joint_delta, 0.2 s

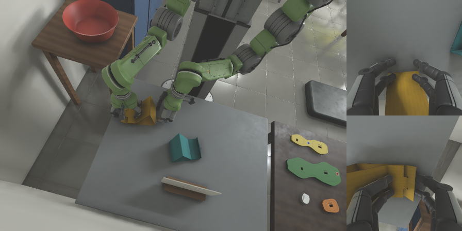R joints 15 -22 68 53 49 -128 105, 451 -286 25, -3 6 -100, 28 -96 -7, 47, tips 18 -32 147, 18 31 147, -18 30 147, -18 -31 147. L joints -45 -1 26 83 37 -111 -85, 415 -144 24, 20 -21 -96, 96 25 14, 36, tips 18 26 147, 18 -26 146, -18 -26 147, -18 26 147. Torso joints 721. Base. Camera 789 -137 776, -45 5 -89, -23 96 17

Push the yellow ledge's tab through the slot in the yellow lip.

R493492502508490504503490t500506500i500495500m500494500r500505500 L500500500500500500500499t500500500i500500500m500500500 B500500500
